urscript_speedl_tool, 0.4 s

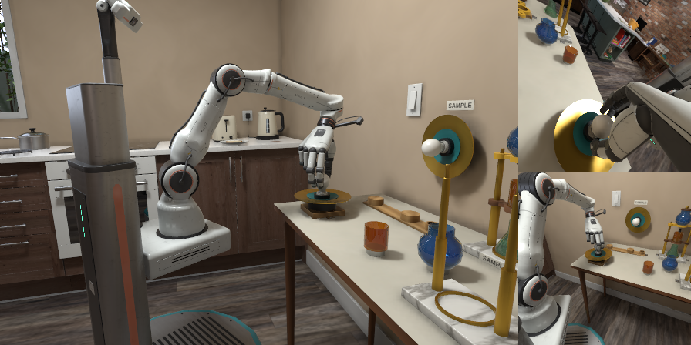R 218 247 1102, 0 100 0, -55 0 -84, 65, tips 22 23 177, 33 109 178, 9 109 177, -14 58 91, -31 57 81. Base. Camera 366, -1 19 98, 100 3 0

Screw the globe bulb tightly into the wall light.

speedl(in_tool([0.003, 0.000, 0.000, 0.02, 0.01, -1.95]), a=5)
rq_move(132)
set_thumb([0.000, 0.000, 0.000])
set_index([0.000, 0.000, 0.000])
set_middle([0.000, 0.000, 0.000])
set_ring([0.000, -0.002, 0.004])
set_little([-0.001, -0.002, 0.005])
set_base([0.000, 0.000, 0.000])
